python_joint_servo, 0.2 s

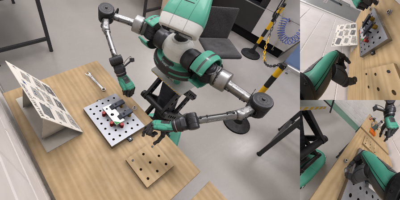R joints 113 55 -120 129 108 -38 -33, 323 -54 74, 0 0 -100, -6 100 0, 5, tips 15 30 124, 16 57 125, 7 44 66, -10 40 58, -21 39 53. L joints 79 99 -82 129 104 -25 -58, 452 278 151, 57 2 -82, -35 91 -22, 32, tips 15 -14 124, 15 -79 125, 6 -44 74, -10 -40 66, -21 -39 60. Torso joints 273. Base. Camera 850 564 970, -51 -43 -75, -75 64 14
right.servo_j([1.968, 0.953, -2.103, 2.259, 1.884, -0.662, -0.583])
right.gripper.move(0.005)
right.move_thumb(0.015, 0.030, 0.124)
right.move_index(0.016, 0.057, 0.125)
right.move_middle(0.007, 0.044, 0.066)
right.move_ring(-0.010, 0.040, 0.058)
right.move_little(-0.021, 0.039, 0.053)
left.servo_j([1.374, 1.735, -1.427, 2.258, 1.810, -0.429, -1.007])
left.gripper.move(0.032)
left.move_thumb(0.015, -0.014, 0.124)
left.move_index(0.015, -0.079, 0.125)
left.move_middle(0.006, -0.044, 0.074)
left.move_ring(-0.010, -0.040, 0.066)
left.move_little(-0.021, -0.039, 0.060)
torso.move(0.273)
base.move(0.000, 0.000, 0.000)

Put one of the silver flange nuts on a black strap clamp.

right.servo_j([1.945, 0.931, -2.024, 2.192, 2.008, -0.754, -0.733])
right.gripper.move(0.000)
right.move_thumb(0.016, 0.041, 0.120)
right.move_index(0.018, 0.047, 0.122)
right.move_middle(0.007, 0.044, 0.064)
right.move_little(-0.021, 0.040, 0.052)
left.servo_j([1.373, 1.733, -1.427, 2.257, 1.809, -0.429, -1.006])
left.move_thumb(0.015, -0.015, 0.124)
